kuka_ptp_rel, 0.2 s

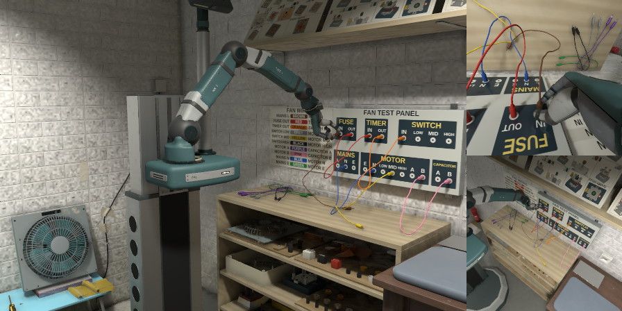R joints -81 31 88 25 -145, 197 676 303, 48 81 -35, -48 -9 -87, 8, tips 15 31 124, 15 64 125, 6 43 71. Torso joints 660. Base. Camera 1300 -798 457, -77 63 -14, 64 77 -1

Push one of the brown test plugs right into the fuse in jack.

PTP_REL {A1 -0.09, A2 -0.40, A3 2.03, A4 -4.22, A5 2.21}
GRIP(7.2)
